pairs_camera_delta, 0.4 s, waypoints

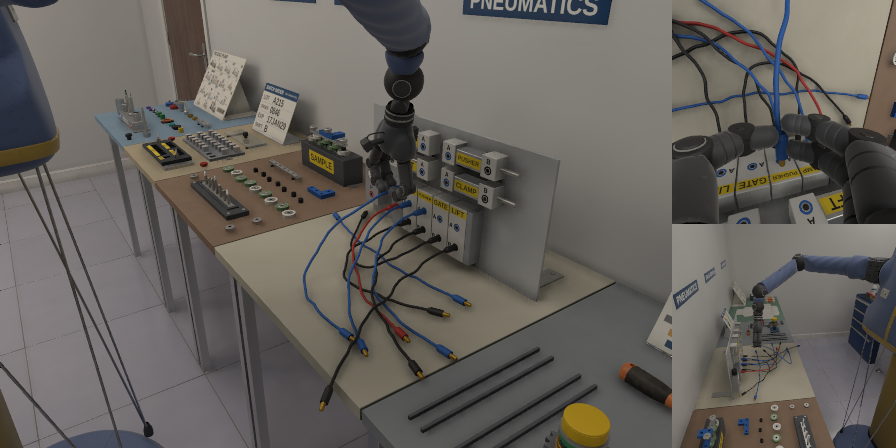R 119 -73 1195, -4 76 64, -44 -59 67, 4, tips 0 -17 159, 15 6 161, -15 13 161. Base. Camera 639, -3 -90 -43

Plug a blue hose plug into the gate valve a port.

position x=+62 y=+55 z=+12 rotation rx=+0.0 ry=+0.1 rz=-0.4 grip=-4 thumb thumb_x=+0 thumb_y=+6 thumb_z=-3 index index_x=+0 index_y=-5 index_z=-3 middle middle_x=+0 middle_y=-7 middle_z=-3 | base forward=+0 left=+0 turn_left=+0.0
